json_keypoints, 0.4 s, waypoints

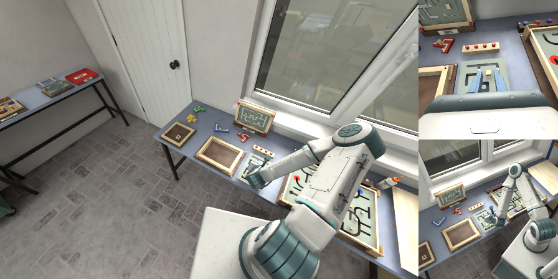R 490 -23 66, 74 -26 -62, -34 -94 -1, 26. Base. Camera -2 167 826, 62 14 -78, 22 -98 0
{"arm": {"points": [401.3, 8.2, 140.4, 498.0, -1.6, 66.3, 482.6, -44.7, 66.1]}, "base": [0.0, 0.0, 0.000]}

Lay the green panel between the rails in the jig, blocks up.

{"arm": {"points": [417.2, 3.5, 122.6, 513.8, -6.4, 48.6, 498.4, -49.5, 48.4]}}
